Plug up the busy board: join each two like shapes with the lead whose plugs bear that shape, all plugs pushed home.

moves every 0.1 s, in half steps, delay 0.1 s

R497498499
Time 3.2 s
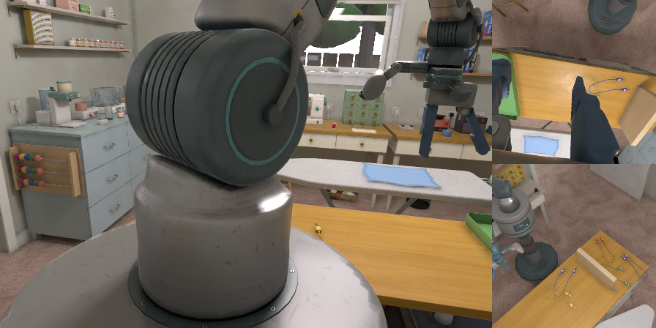C517 R602544423500600500405500531090e543429368

E502510
E507534
E515569
E522602
E527624
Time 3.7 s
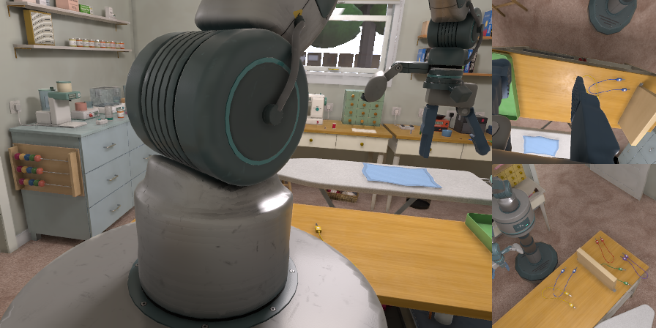C517 R602544423499600499405500531090e543429368

E527628
E524614
E518583
hold
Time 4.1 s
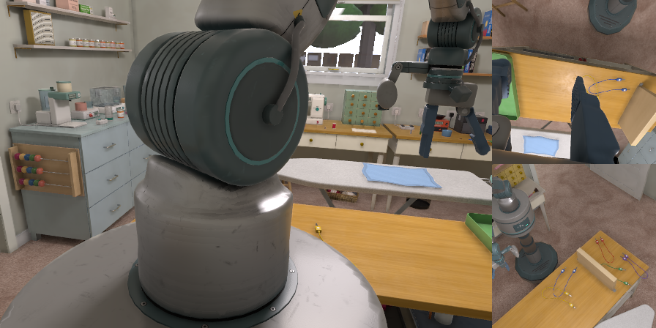C517 R602544423499600499405500531090e543429368

hold
hold
hold
hold
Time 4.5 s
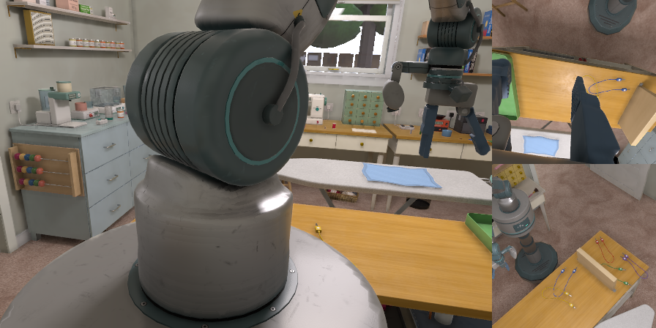C517 R602544423499600499405500531090e543429368

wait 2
B501501501
B505506505
R496496499 B510513510
B516520516
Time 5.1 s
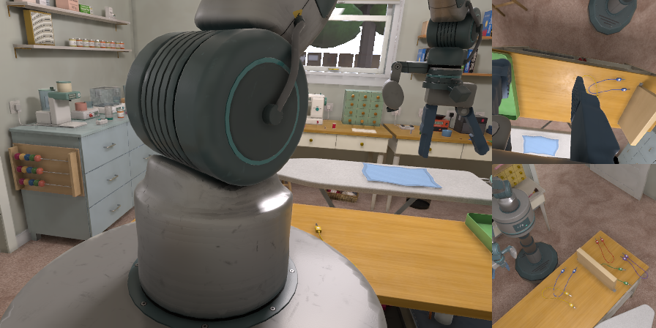C517 R601544425499600500405499531090e541429371

B521527522
B526534527
B530540531
B534545536
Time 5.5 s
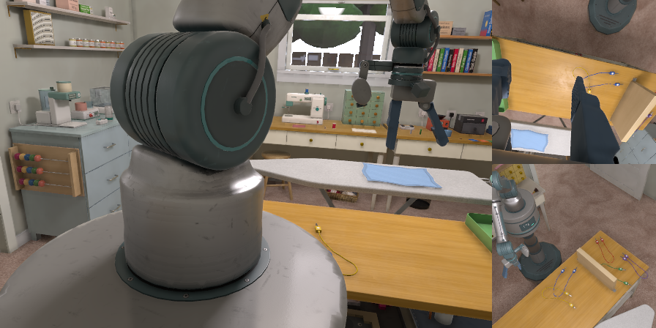C517 R585544444499600500403500524090e527429388

B537550540
B540554543
B542557545
B544559547
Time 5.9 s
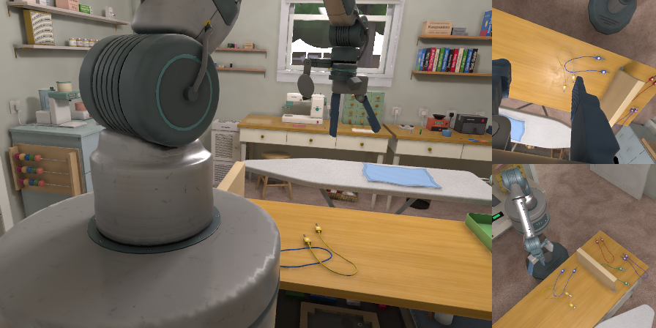C517 R555544474500600499401500513090e503428412

B545561548
B545562548
B545561548
B544559547
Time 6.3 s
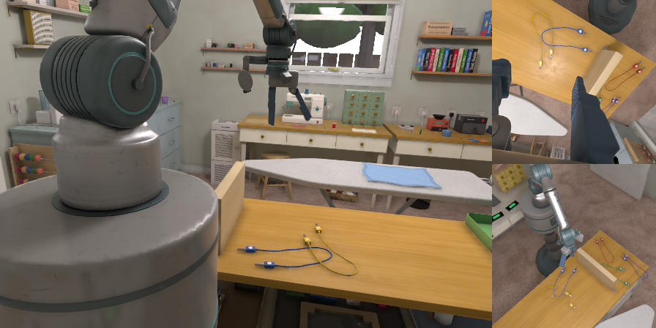C517 R514544506500600499400500500090e471428437

B542557546
B540555543
B537551540
B534546536
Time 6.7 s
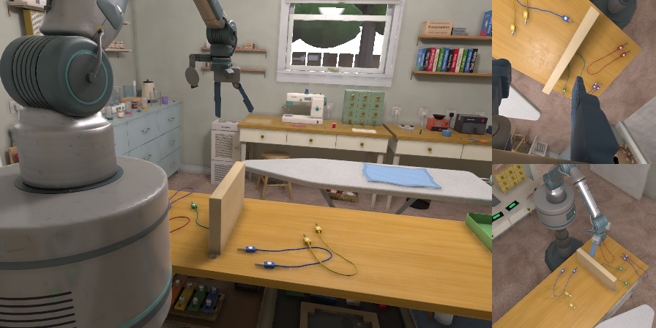C517 R473544530500600499401500487090e440428456

B530540532
B526534527
B521527522
B516521517
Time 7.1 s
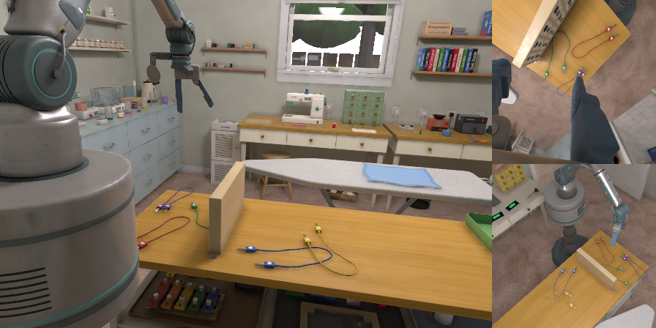C517 R443544543500600499402500479090e418428466

B511514511
B506507505
hold
hold
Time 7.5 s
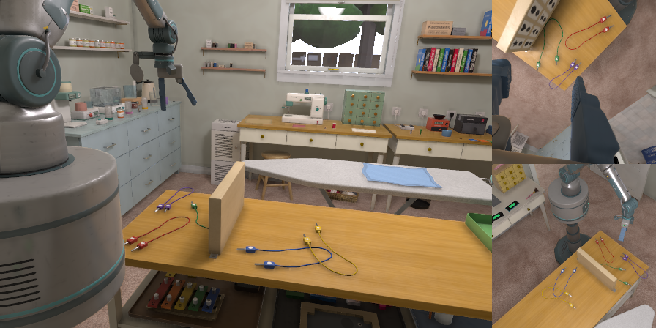C517 R433544547500600499403500476090e412428469

hold
hold
hold
hold
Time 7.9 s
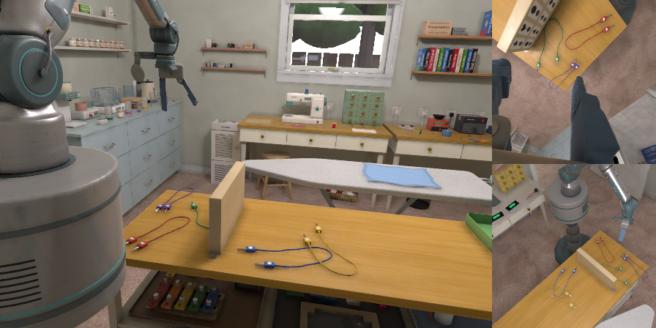C517 R434544547500600499403500476090e413429469

hold
hold
R499500498
R497510497e501516504
R497520497e501528504
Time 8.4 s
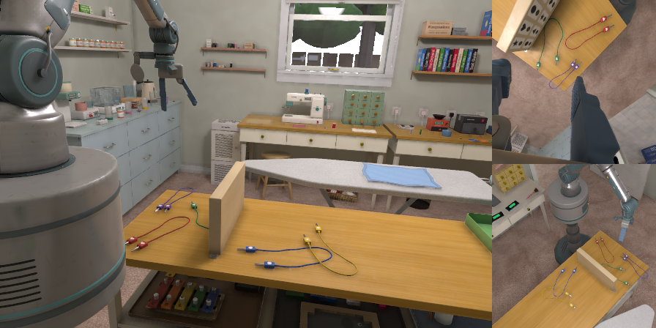C517 R434545547500600499403500476090e413429469

R499532496e499540504
R499538498e501546504
R499548496e501552506
R499554498e502554509
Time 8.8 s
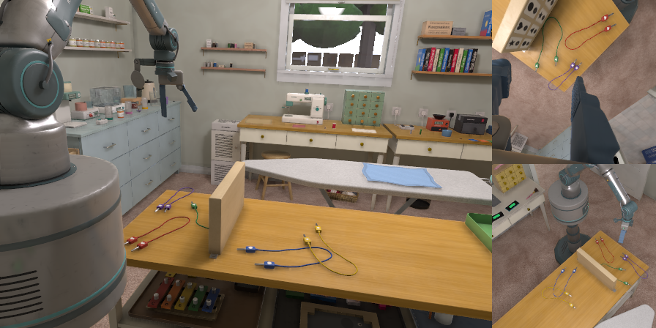C517 R434552547500600499403500476090e413438469

R499548498e501552506
R499544498e501550506
R499542498e501548504
R499540496e501548504
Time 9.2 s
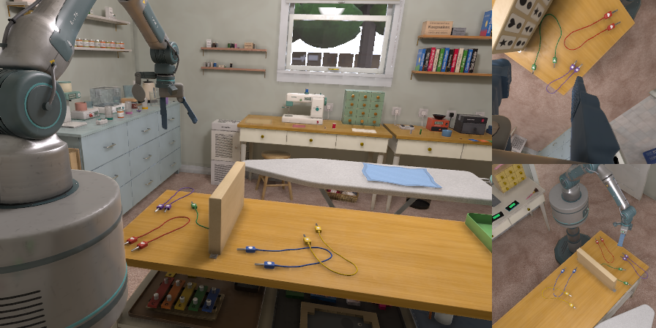C517 R434563547500600499403500476090e413447470

R499540498e499548504
R499538498e499548504
R497542497e501548504
R497540497e499548504
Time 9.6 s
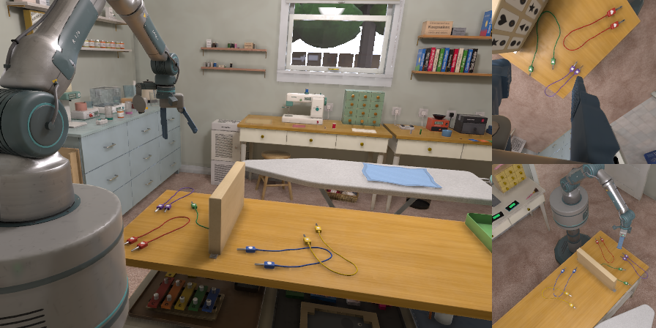C517 R434572547500600499403500476090e413456469

R499542498e501548504
R499542498e501548504
R499540496e501548504
R499542496e501548504
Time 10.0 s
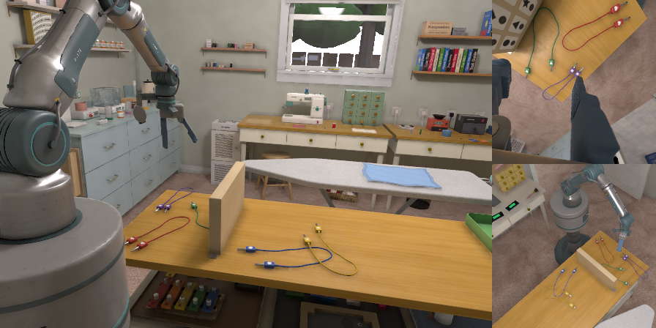C517 R434581547500600499403500476090e413465469

R499538498e501548504
R499542498e501548504
R499540498e501548504
R499540498e501548504
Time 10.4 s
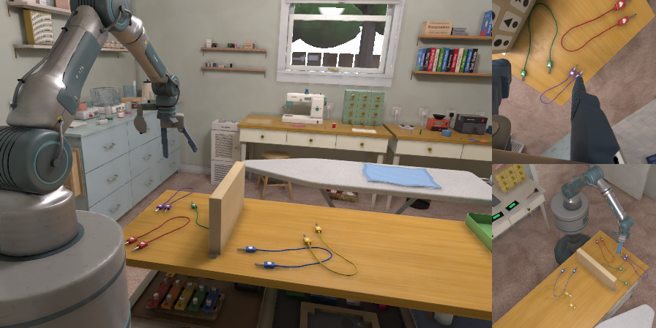C517 R434590547500600499403500476090e413474469

R499540498e501548504
R499542498e501548504
R499538498e500546502
R499528498e498542500
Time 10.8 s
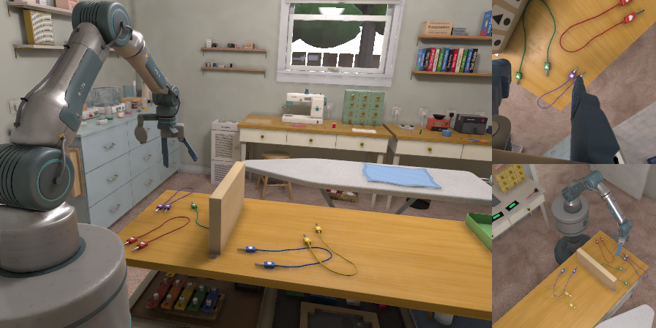C517 R434599547500600499403500476090e413483469

R499516498e498530500
hold
hold
hold
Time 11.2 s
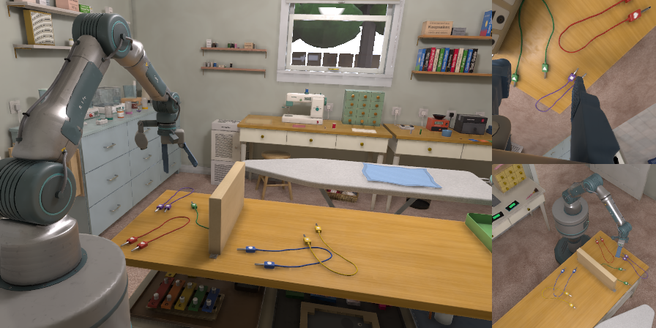C517 R434602547500600499403500476090e413486469

hold
hold
hold
R510502509506502501500
R525508525512502503460
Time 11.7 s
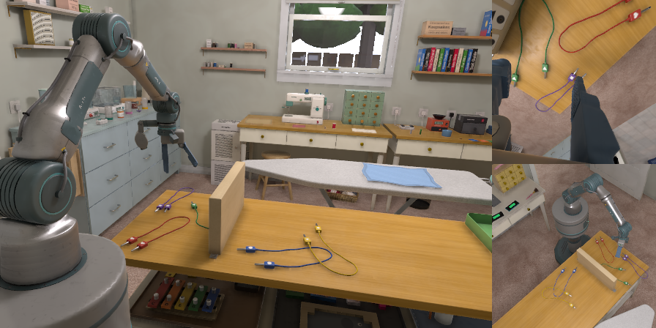C517 R434602547500600499403500476090e413486469

R545518544517504504460
R558524557519504505460
R571528568522506503460
R576530574524506503464
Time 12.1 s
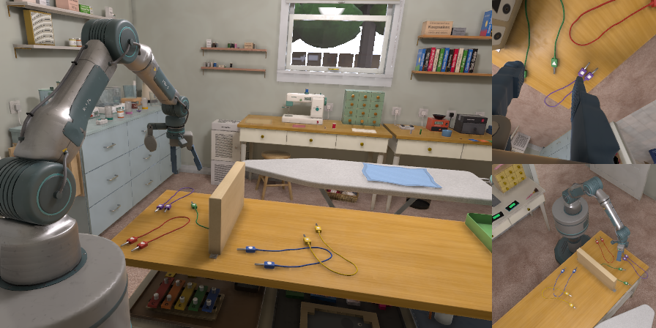C517 R443606557497599511402499479051e420492473

R578534576524506503500
R578538577524506503500
R577542576524506503500
R572548572524504502500
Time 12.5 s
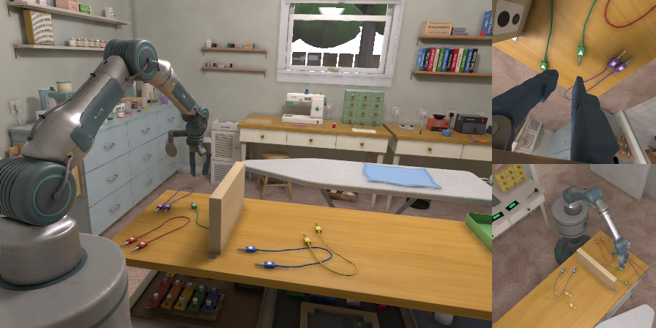C517 R459614572495596526402499483028e430505481

R561554559522504502500
R545556544520504501500
R526548524514504500500
R513536510508502499500
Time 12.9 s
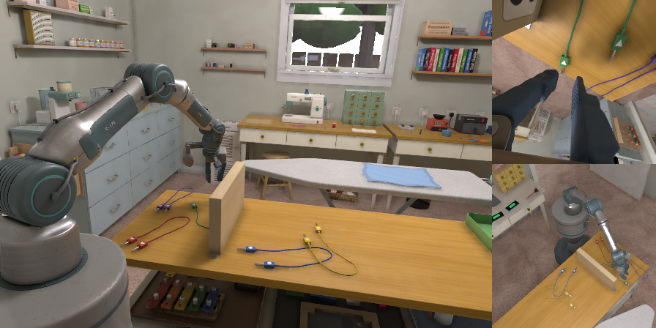C517 R471625584494592538401500485028e437518485

R504520503
R498510500
hold
R498498498
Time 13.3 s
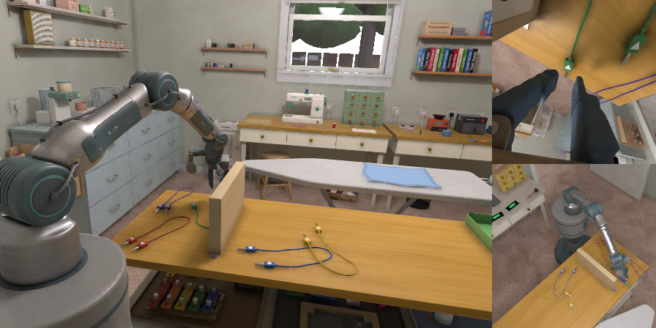C517 R472630585494591540401500486028e438520486

hold
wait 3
R497494495
hold
R497494495
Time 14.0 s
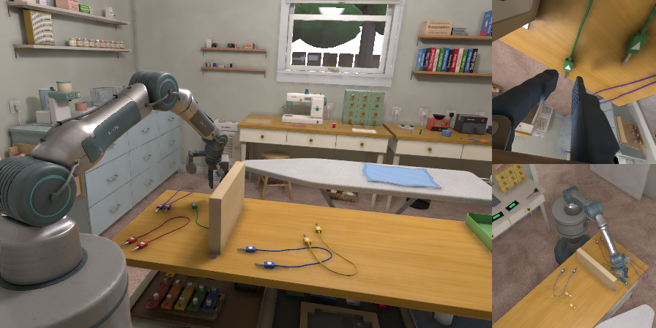C517 R472630585494591540401500486028e438519486

hold
hold
R502514502502500500500
R503532505502498500500
R503550507
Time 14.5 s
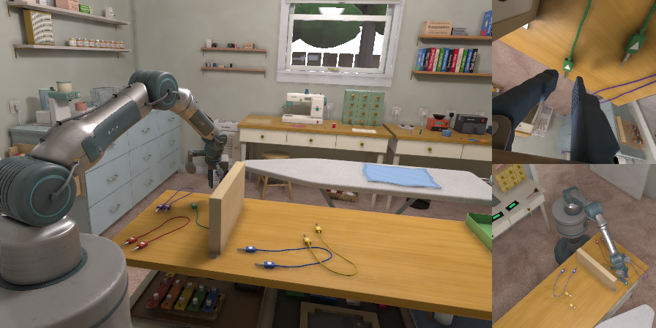C517 R472631585494591541401500486028e438522487

R501552504
R500546500
R500534498502500500500
R502520498
